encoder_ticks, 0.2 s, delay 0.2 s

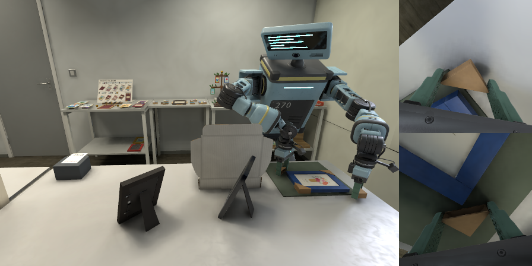R joints 116 37 -119 111 79 -63 36, 429 -173 24, -2 0 -100, 64 -76 -1, 68. L joints 100 -3 -87 34 78 -79 78, 636 46 29, 0 0 -100, 65 -76 0, 67. Torso joints 411. Base. Camera 1326 -647 536, -94 7 -32, 8 100 0
3364,2469,696,3312,2951,1330,2463,68,3185,2015,1059,2432,2930,1152,2933,67,411,0,0,2048

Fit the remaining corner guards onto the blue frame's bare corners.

3361,2467,694,3308,2949,1332,2462,63,3176,1998,1056,2392,2930,1167,2910,63,411,0,0,2048
